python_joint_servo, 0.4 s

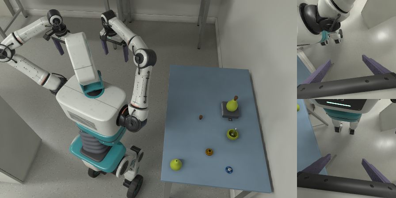R joints 143 -3 -105 67 -35 97 -113, 366 65 366, 0 0 -100, 0 100 0, 128. L joints 18 136 26 114 -28 104 -144, 233 291 383, 0 0 -100, 0 100 0, 128. Torso joints 305. Base. Camera -400 -577 1294, 50 29 -81, 46 -89 -3
right.servo_j([2.491, -0.061, -1.825, 1.172, -0.617, 1.695, -1.971])
right.gripper.move(0.128)
left.servo_j([0.322, 2.373, 0.447, 1.991, -0.492, 1.815, -2.518])
left.gripper.move(0.128)
torso.move(0.305)
base.move(0.000, 0.000, 0.000)

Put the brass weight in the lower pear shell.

right.servo_j([2.490, -0.058, -1.825, 1.172, -0.617, 1.696, -1.973])
left.servo_j([0.317, 2.376, 0.449, 1.989, -0.491, 1.813, -2.518])
base.move(0.017, -0.001, -0.122)
